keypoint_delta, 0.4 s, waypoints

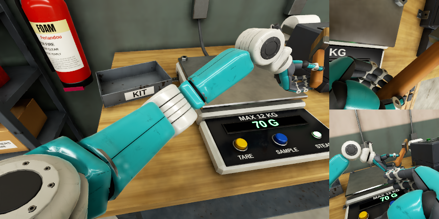R 232 146 53, -73 33 59, 55 -23 80, 63, tips 10 -8 81, 14 69 82, 3 70 83, -8 70 80, -19 69 68. L 319 170 297, 99 -6 -15, -11 -95 -29, 18, tips 10 -17 82, 13 -44 83, 2 -44 82, -8 -43 80, -19 -42 72. Head 46 42. Camera 334, 0 68 74, 100 0 0

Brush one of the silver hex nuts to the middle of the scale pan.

L524514488503501542501474521t500480493i500510497m500503499r500502500l500502500
